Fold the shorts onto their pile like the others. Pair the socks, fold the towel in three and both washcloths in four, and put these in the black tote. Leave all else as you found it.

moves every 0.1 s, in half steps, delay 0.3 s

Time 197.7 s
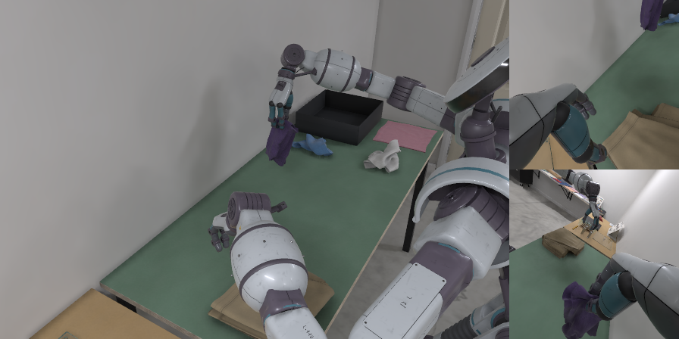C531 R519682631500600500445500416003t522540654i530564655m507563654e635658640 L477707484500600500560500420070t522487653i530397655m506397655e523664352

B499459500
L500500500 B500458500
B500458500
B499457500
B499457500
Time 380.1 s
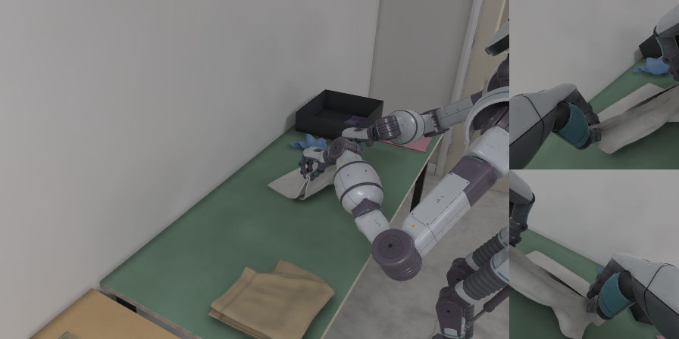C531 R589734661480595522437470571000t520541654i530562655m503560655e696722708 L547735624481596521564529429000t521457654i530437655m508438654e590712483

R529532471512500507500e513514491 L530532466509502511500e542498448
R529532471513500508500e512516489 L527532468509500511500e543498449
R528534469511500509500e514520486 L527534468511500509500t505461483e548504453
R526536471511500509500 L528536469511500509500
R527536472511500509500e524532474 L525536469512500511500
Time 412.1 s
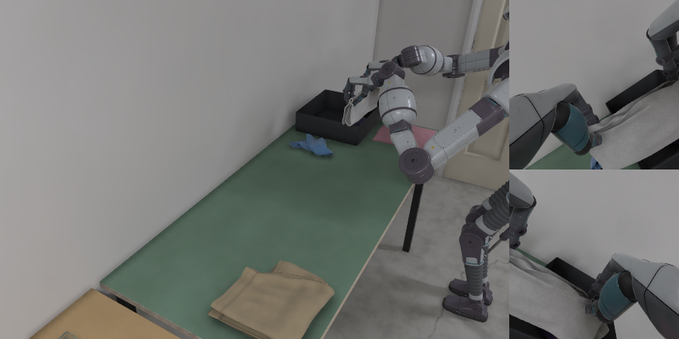C531 R638704783473594520424466555005t522536654i530562655m503561655e760697826 L607706740473594520576534445004t520464653i530440654m511438656e647720614

B500484500
B500487500
B500490500
B500492500
B500495500
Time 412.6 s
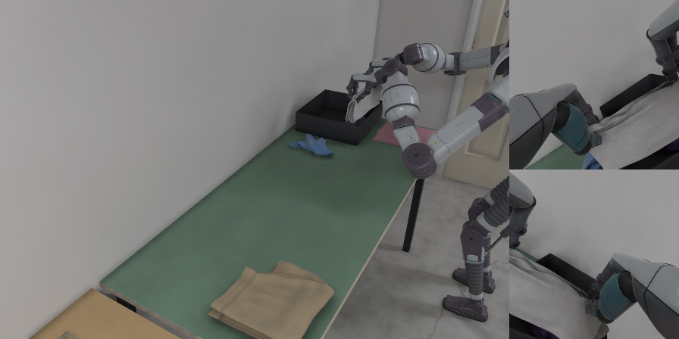C531 R644704791473594520424466555005t522536654i530562655m503561655e765697835 L613705748473594520576534445004t520464653i530440654m511438656e653720623

hold
hold
hold
hold
hold
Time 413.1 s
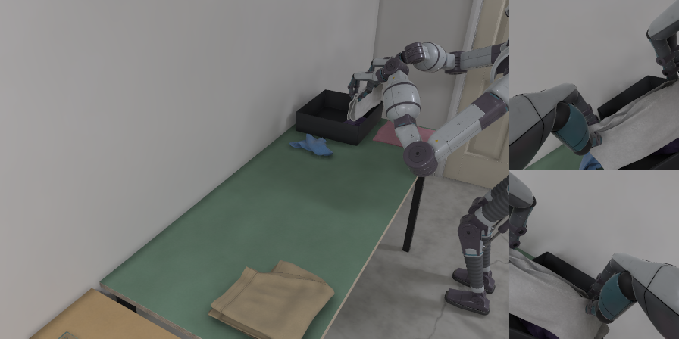C531 R646704795473594520424466555005t522536654i530562655m503561655e767697838 L615705752473594520576534445004t520464653i530440654m511438656e654720626

hold
R500500500 L500500500
hold
R500500500
hold
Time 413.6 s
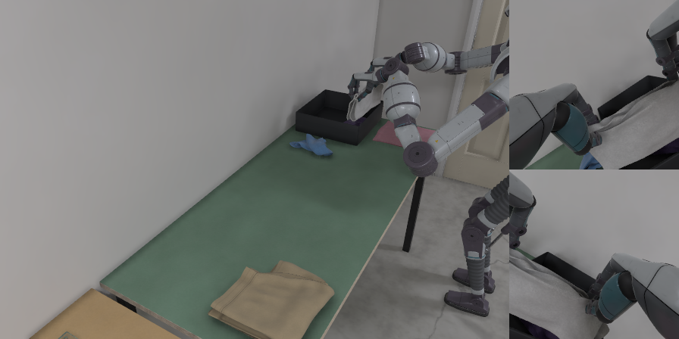C531 R646704794473594520424466555005t522536654i530562655m503561655e767697838 L615706751473594520576534445004t520464653i530440654m511438656e654720626

hold
hold
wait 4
R499498503 L500500500
R495498510 L495498508
R489498519501498502500 L489498517501498502500
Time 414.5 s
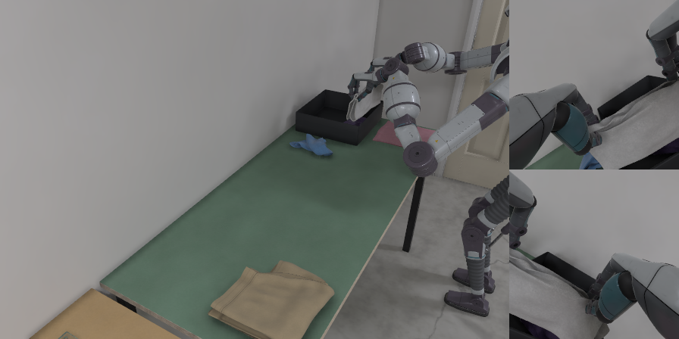C531 R645704794473594520424466555005t522536654i530562655m503561655e767697838 L614706751473594520576534445004t520464653i530440654m511438656e654720626

R481498529502498503500 L480498528502498503500
R474498541502498503500 L475498538503498505500
R469498547503496505500 L469498544503498505500
R464498550503496505500e511488510 L466498546504496507500
R464498550504496507500e510488508 L463498546504496507500
R462496551504496507500e507490507 L463498546504496507500
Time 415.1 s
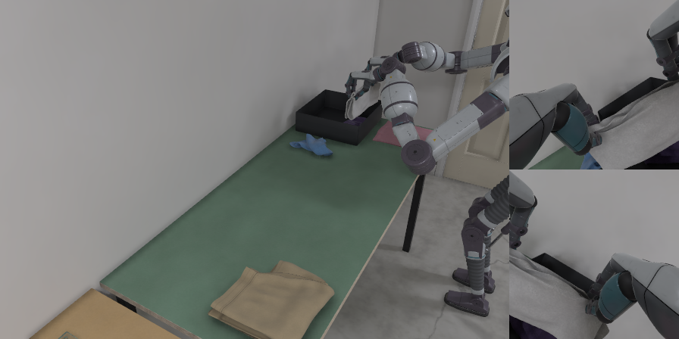C531 R642704799471594521424465554005t522536654i530562655m503561655e768696838 L611705756471594521577535446004t520464653i530440654m511438656e654721631

R461500547503496508500e505496504 L462502544504496507500
R461502547503496508500e502496503 L461502542504496507500
R460500545504496507500 L459500539505498508500
R459500543504496507500 L456500536505498508500
R455502541504498507500 L454504535505498508500
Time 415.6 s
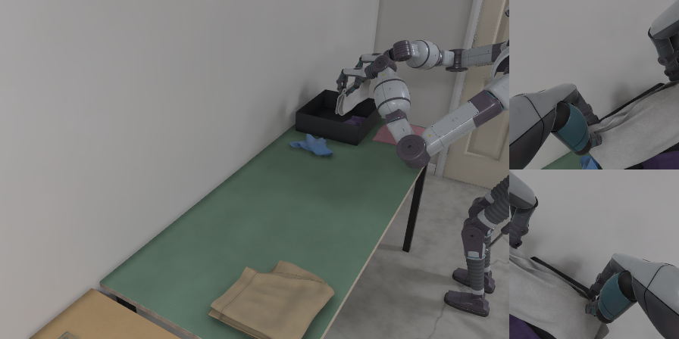C531 R632703811467592522424460551005t523536654i530562655m503561655e769694840 L602705768467592522577540450004t520464653i530440654m511438656e652721642

R454506540505498508500 L451508535505500508500e496496519
R453514541507500510500 L452520536507500510500e498498516
R453522541507500510500 L451524535507500510500
R453528541507500510500e486512490 L453528533507500510500
R455532537507500510500e487512487 L453530531507500510500
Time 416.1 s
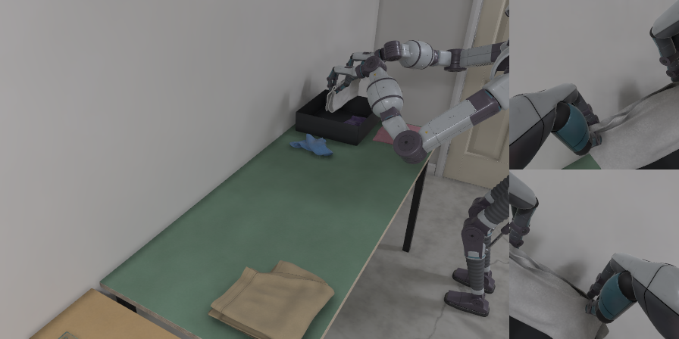C531 R621704821462589524425455548005t523537654i530562655m503561655e766694839 L591706778462589524575546453004t520464653i530439654m511438656e652720650

R460536534507500510500e488518486 L460536526507500510500
R464536529507500510500e490522485 L464536521507500510500
R470544524507500510500e495528484 L472544516507500510500
R475548521507500510500e498530482 L474548512507500510500
R482556516507500510500e501534480 L480556510505500508500
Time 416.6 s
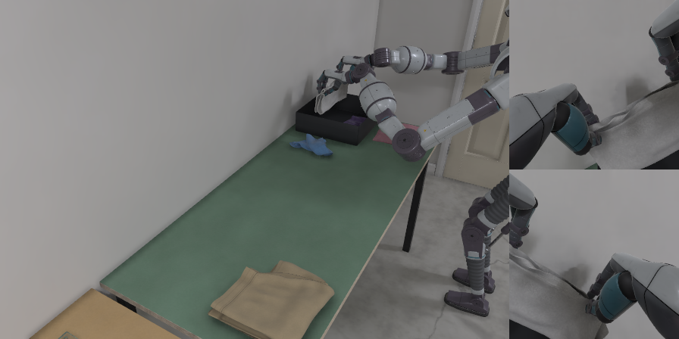C531 R609710830456585528428448546005t523537654i530562655m503561655e762697836 L580712787455585528572553455004t520463653i530439654m511438656e653721655

R484562515505500508500 L481562508505500508500
R482562516505500508500 L478558510505500508500
R477552520505500508500 L473552513504500507500
R472542523506500506500 L468540516503500508500
R469534525505500504500 L467532519502500506500
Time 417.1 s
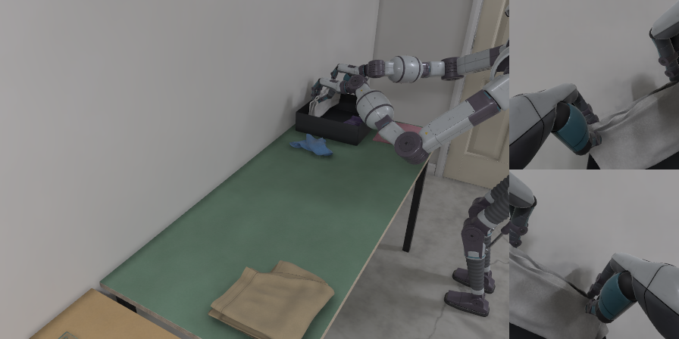C531 R603723835450581531432441543005t523537654i530562655m503561655e761704831 L574724791450581532568559457004t520463653i530439654m511438656e657726657

R472524523503500505500e478506485 L469522515503500505500
R480516518 L476512511
R490506511 L485508503502500503500
hold
hold
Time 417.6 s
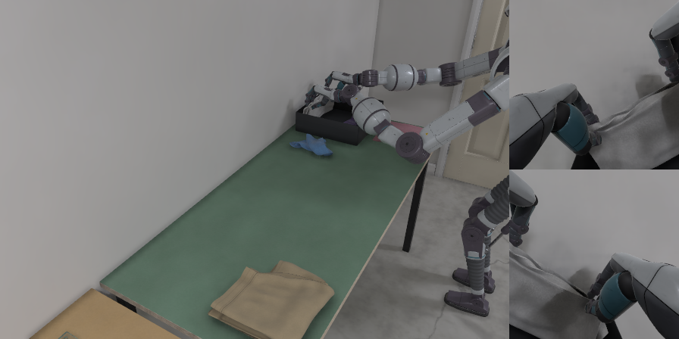C531 R595732840446578533434437541004t523537654i530562655m503561655e757709826 L567734795447578534566563459004t520463653i530439654m511437656e660728662

hold
L498500497
hold
hold
hold
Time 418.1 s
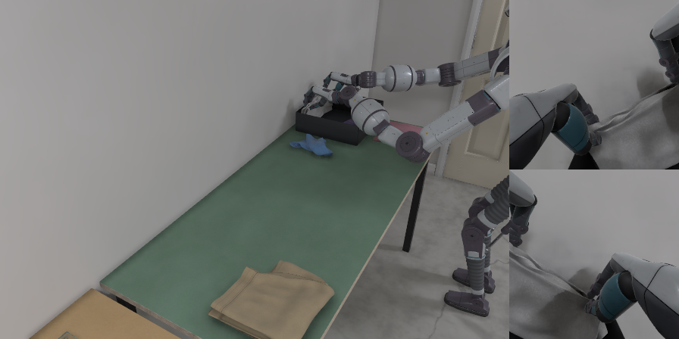C531 R594733840446577533435436541004t523537654i530562655m503561655e756709826 L565735796446577535565564459004t520463653i530439654m511437656e660728663

hold
R495500508 L490500499
R489502512 L483500504
R487504513 L482500505
R493508512 L487506502499500498500
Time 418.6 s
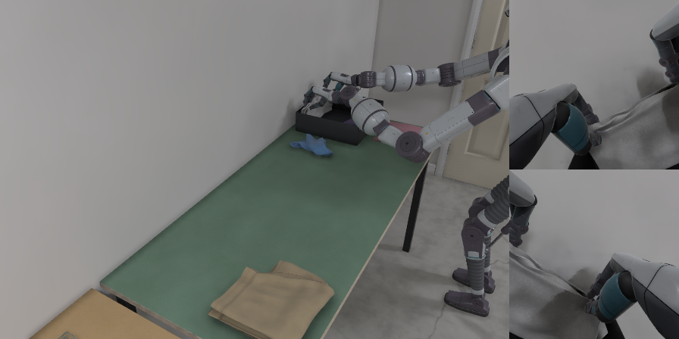C531 R594733841446577533435436541004t523537654i530562655m503561655e756709826 L565735796446577535565564459004t520463653i530439654m511437656e660728663

R505516504501502497500 L498518494498500497500
R515526497499502496500 L511526488498500497500e500504486
R521530491497502495500 L518530484495500496500
R522526490496500493500 L518526481495500496500
R526520488496500493500 L520522480496500493500
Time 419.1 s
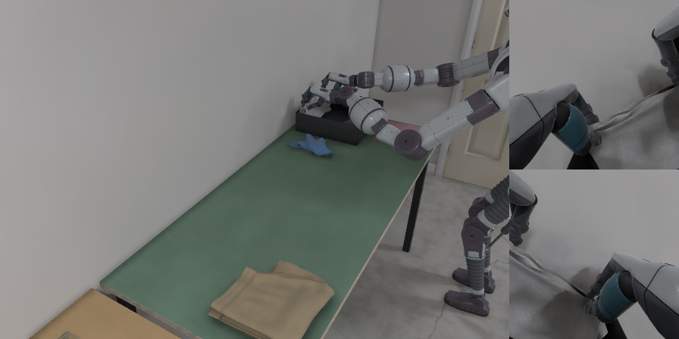C531 R592735842446577533435437541004t523537654i530562655m503561655e754709825 L563736798447578534566563459004t520463653i530439654m511437656e659727665

R528518489497500492500e520498513 L523520477496500493500
R532518486497500492500e520498513 L526516478496500493500
R530514487497500492500e520498513 L528516477494500494500
R531518485496500493500e520500508 L526518478496500493500
R529518486496500493500 L525520479495500492500
